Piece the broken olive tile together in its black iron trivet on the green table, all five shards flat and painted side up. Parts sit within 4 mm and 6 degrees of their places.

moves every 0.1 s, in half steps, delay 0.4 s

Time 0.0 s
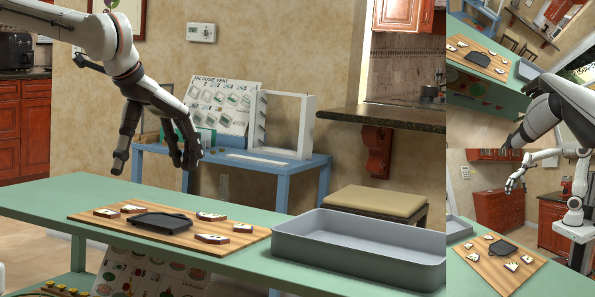C510 R465572625501600499574500568136t521485675i530648677m506649678r482650673l460647646e347500633

hold
B505501500
B518505500
B533510500
B543513499
R502500505 B546513499
B540512500
B528508500
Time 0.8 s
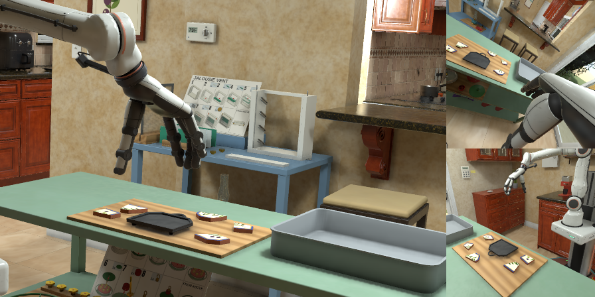C510 R468572628501600500574499568136t521484675i530648677m506649678r482650673l460647646e349500635

B512503500
hold
hold
hold
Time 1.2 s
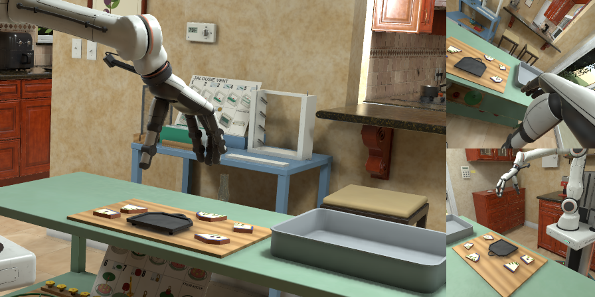C510 R478573646500600499574500568136t521484675i530648677m506649678r482650673l460647646e359500652

hold
hold
hold
hold
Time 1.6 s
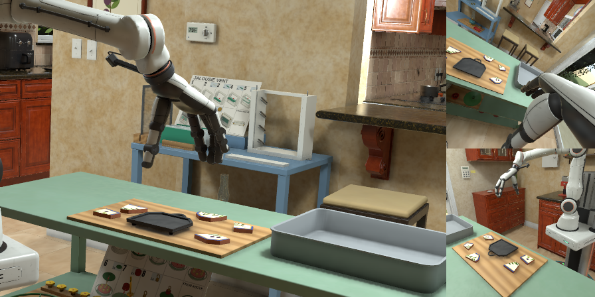C510 R479572646501600499574500568136t521484675i530648677m506649678r482650673l460647646e361500655

Ri499500500m500491500r500498500
Ri496500500m500463493r500472500l501489505
Ri493500499m501428466r501427480l505450508
Ri493500499m503426436r503413438l510414480
Rm503455443r503442426l509423439
Rm502485468r502480450l506460437
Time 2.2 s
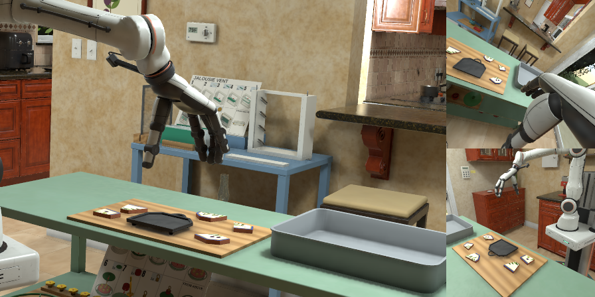C510 R479572647501600499574500568136t521484675i530649677m506647678r482649673l460647646e361500655

Rm501497490l500495460
Rm500499492r501500497l501501491
Rm500500494r501500497l501500497
Rl501500498
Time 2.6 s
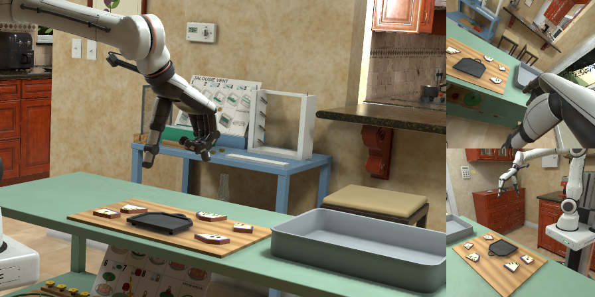C510 R479572647501600499574500567101t521484675i522648676m508564620r485558616l469560627e361500655

Rr500500497l500502496
R499500502t500502501i500491502r500501496
R505500512500502500500t500507501i500485502
R512502527500506500500t500512501i500483501
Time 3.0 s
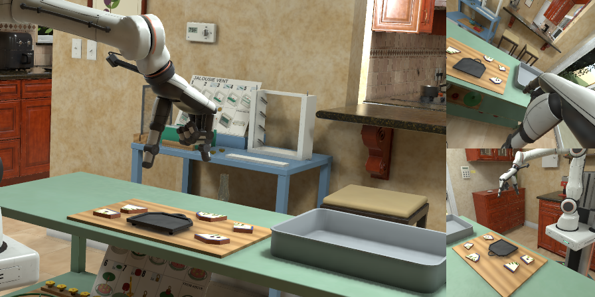C510 R479572647501600499574500568099t521484675i522648676m509562606r486556599l470554588e361500655

R521506548500512500500t500514501i500487500
R529510567500518500500i500488500
R537516585501522498500i500486500
R543524595499524497500t500502498i500487500
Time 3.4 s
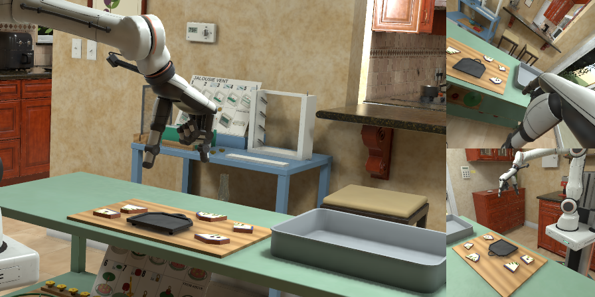C510 R479572647500600499574500567096t521485675i522643677m509562606r486557595l470556585e361500655

R548532602499526497500t500508499i500489500
R546536602500526496500t500511500i500495500
R545542603501526494500t500512500i500497500
R545546601501524494500t500512500
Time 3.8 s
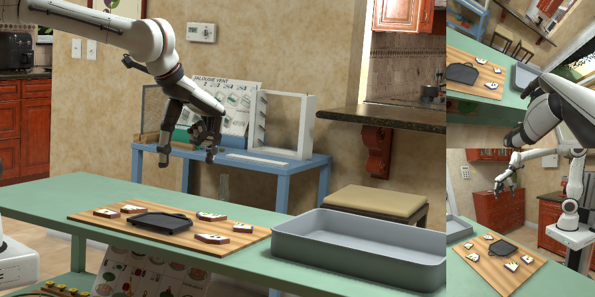C510 R486575661499600500582501557070t522501677i522621678m509562606r486557594l470556584e361500654

R543550595502524497500t500511500
R542554597502524497500t500506500i500491500m500500498r500500499l500500499
R542556597501524494500t499500500i500499500m500500499r499500500l500499500
R543558595501522494500t500501500i499500500l500500501
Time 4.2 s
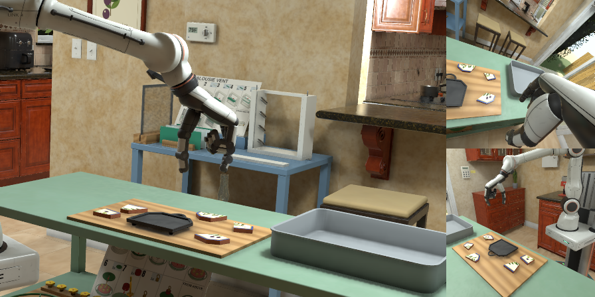C510 R496583683499600499592501540054t522511677i522612678m509562606r486557594l470556584e367500655

R542562590500522496500t500502500i500504500m500500501l500500501
R541564587500522496500i500502500
R540566589500522496500
R537566585500522496500
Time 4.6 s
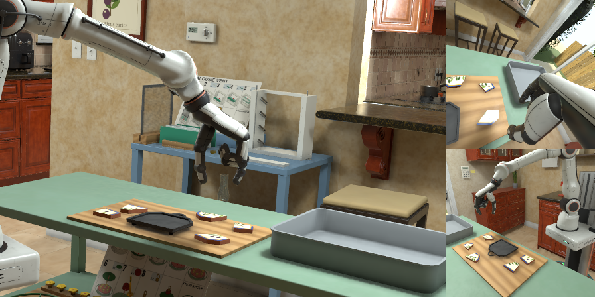C510 R505594704500600499597500523042t522520677i522606678m509562604r486557594l470556584e380502660

R533562576500520496500
R529556562502516497500
R522538542502510497500
R514526528502508497500
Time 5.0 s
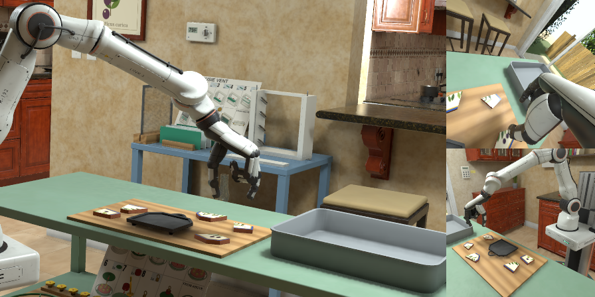C510 R515608724501600499600500506043t522522677i522610678m509562605r485557594l469555585e396509672

R506510515
hold
hold
R499500497
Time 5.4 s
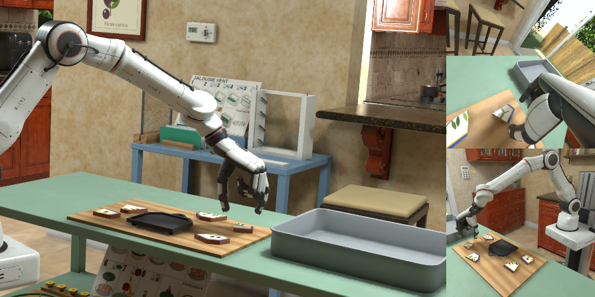C510 R521620738501600500600499494043t522522677i522610678m509562605r485557594l469555585e407518683

hold
hold
hold
R497498496
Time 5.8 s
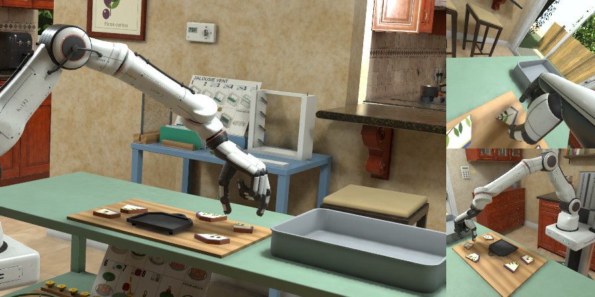C510 R522622740502600500600498492043t522522677i522610678m509562605r485557594l469555585e408519684

hold
hold
hold
R498508499t500502500
R499522502499500502500t500510499i500492499m500500498r500500498l501500498
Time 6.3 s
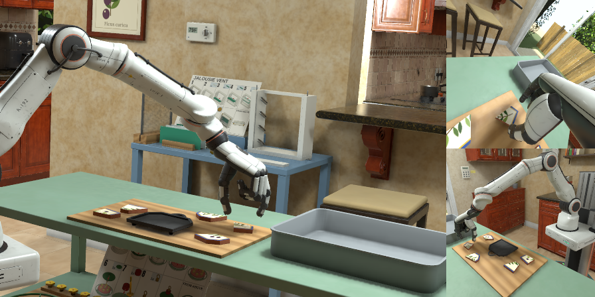C510 R522622740502600500600498492043t522522677i522610678m509562605r485557594l469555585e408519684

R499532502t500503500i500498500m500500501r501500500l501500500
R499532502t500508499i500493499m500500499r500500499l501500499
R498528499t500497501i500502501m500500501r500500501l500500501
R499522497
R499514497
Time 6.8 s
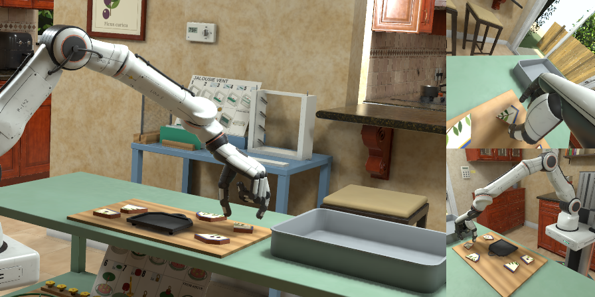C510 R522624740502600500600498492039t522525677i522609678m509562605r485557594l470556585e408520685

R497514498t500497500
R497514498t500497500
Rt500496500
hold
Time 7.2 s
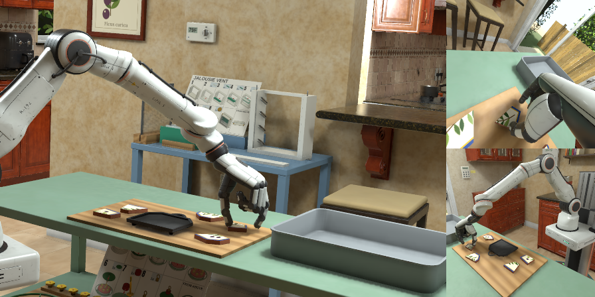C510 R522630740502600500600498492035t521528677i522607678m509562605r486557594l470556584e410522686

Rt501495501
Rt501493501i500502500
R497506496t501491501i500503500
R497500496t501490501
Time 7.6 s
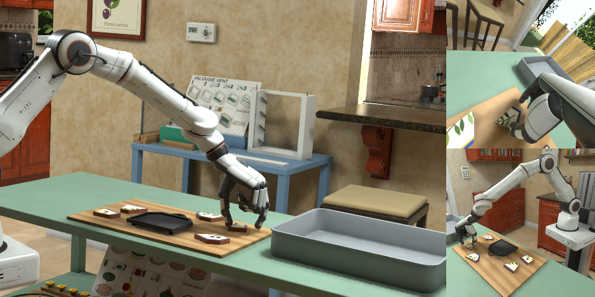C510 R522631740501600500600499492036t521528676i522607678m509562605r486557594l470556585e411522686

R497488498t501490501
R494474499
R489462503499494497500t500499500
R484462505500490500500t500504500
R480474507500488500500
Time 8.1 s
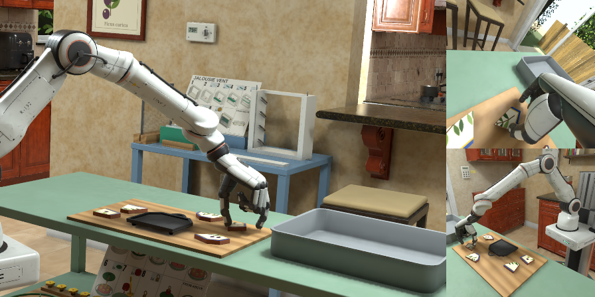C510 R522630740501600500600499492041t521523676i522610678m509562605r486557594l470556585e411522686

R481488505500488500500t500504500
R488496505
R496498500
hold
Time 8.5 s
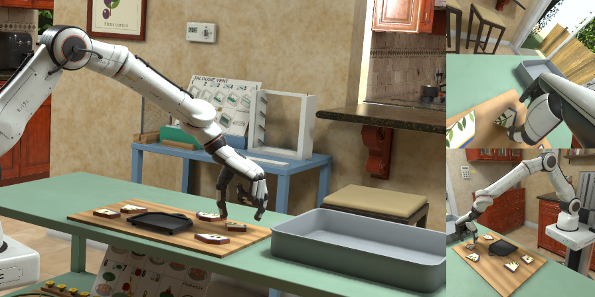C510 R520624741502600500600498496046t522518677i522610678m509562605r486557594l470556585e407519684

hold
R498510499500496500500t500503500i500497500
R497522498502492501500t500505499i500495499r500500499
R497530498502492501500t500514498i501486498m500500497r500501496l501500497
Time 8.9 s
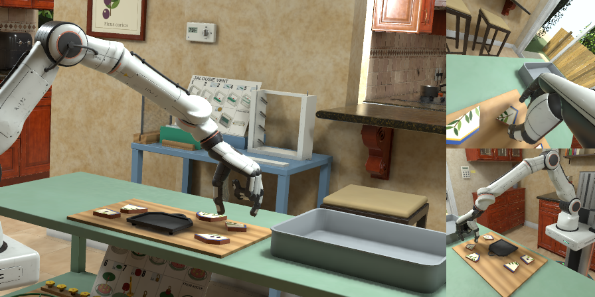C510 R518623742502600499600498501043t522522677i522610678m509562605r486557594l470556585e405517683

R498528499501494498500t500503500i500497500m500501500r500500499l501500500
R497524501t499498501i499503501m500500501r500500501
R497520501i499507501l500500502
R498514499
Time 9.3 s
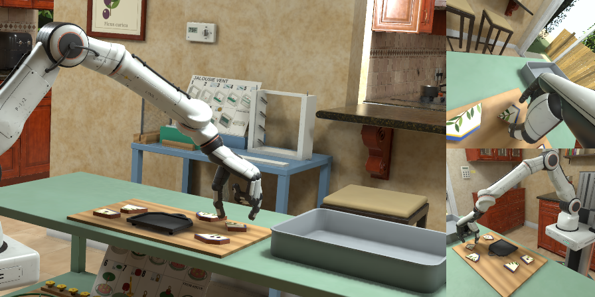C510 R518626742501600500600499505037t522526676i522607678m509562605r486557594l470556585e406518683

R499508497
hold
hold
R498500499t500500499
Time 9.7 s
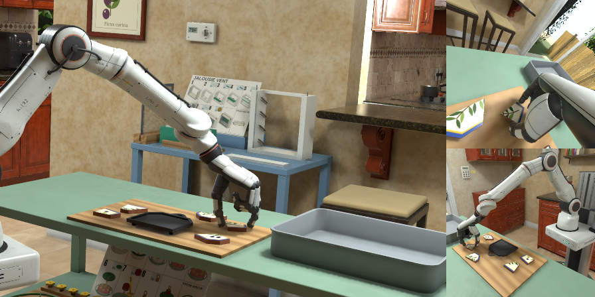C510 R517632742502600500600498507037t521526677i521607678m509562605r486557594l470556585e408519684

R498502499
hold
Rt501499500
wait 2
Rt501505500i500494500
Rt500511500i500489500
Rt500506500i500494499m500500499r500500499l501500499
Rt500513498i501488497m500500496r500500496l501500496
Rt501517497i502483496m500499495
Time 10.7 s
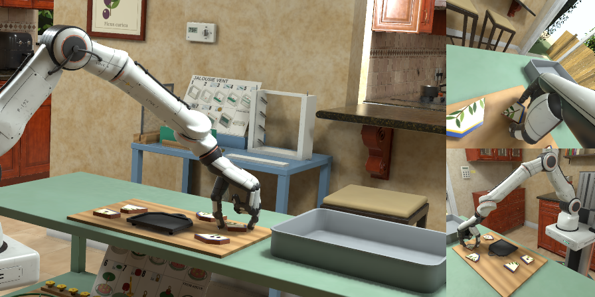C510 R517633742502600500600498507038t521525676i521607678m509562605r486557594l470556585e408519684

Rm500500495r500500496l501501496
R500498500500500500500t502517497m500500495r500500496l501501496
R498492499m500500495r500500496
R499482497m500500496r500501496l500501497
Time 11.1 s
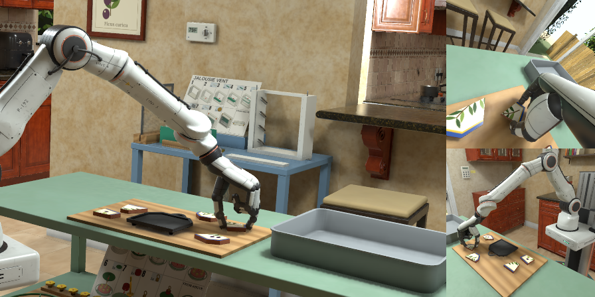C510 R517632742502600500600498507029t521531676i521601678m509562604r486557593l470556584e408519684

R499472497m500500496r500501496l500501497
R496466500500504500500m500500496r500501496l500501497
R487462499500512500500m500500496r500501496l500501497
R471464498500524500500
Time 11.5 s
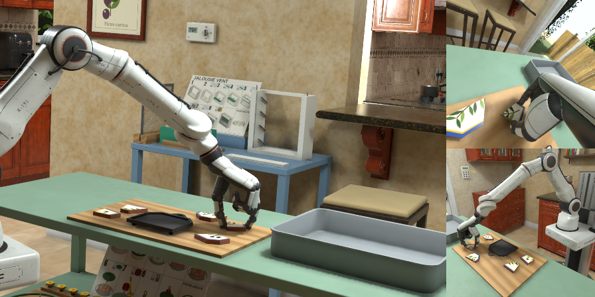C510 R517632742501600500600499507028t521532677i522600677m509561597r486557587l470557578e408519684

R456474496500540500500m500502498r499502498l500501498
R444482498497552501500
R435488498497564501500
R429492497497570501500m500501499r500502498
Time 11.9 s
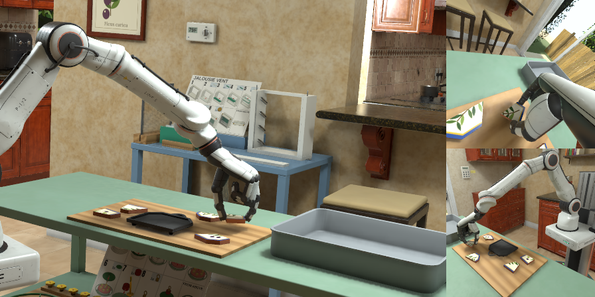C510 R516626742502600500600498503028t522532677i522600677m509561592r486558582l470558575e405517683

R427496496496570503500
R424500497496572503500
R424502497496572503500
R426500497496570503500
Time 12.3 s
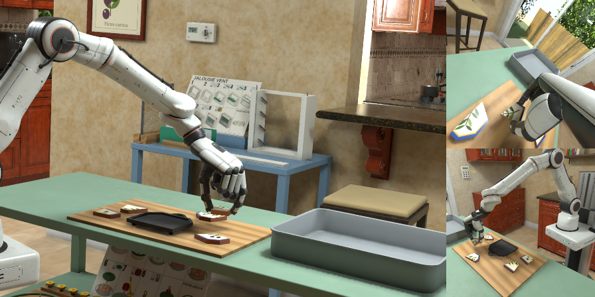C510 R505621742502600501594498466029t522532677i522600677m509563590r486560580l469559573e399515686

R427500496497572505500
R427500496497570505500
R424502497498572503500
R424502497498572503500
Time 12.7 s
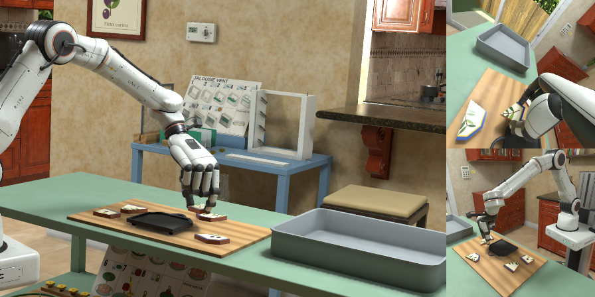C510 R489621741503600500563498423029t522532677i521600677m509564589r486561579l469559572e398518693

R428502494500570504500
R432504494500568504500
R440504496500558504500
R452506496500546504500
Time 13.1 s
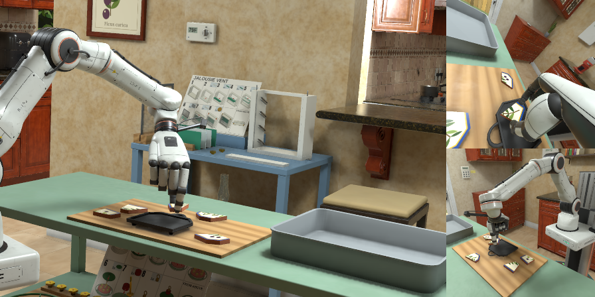C510 R473621740502600499514499401029t522532677i521600677m509564589r486561579l469559572e400522698

R465504497500532504500
R480502495501520503500
R490502497
hold
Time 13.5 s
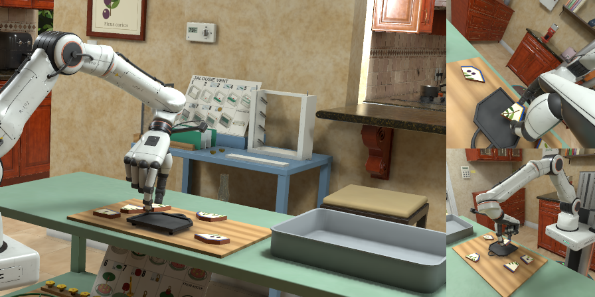C510 R459622739501600498466499406029t522532677i521600677m509564589r486561579l469559572e401523699

hold
hold
R497502505499500502500
R493508512
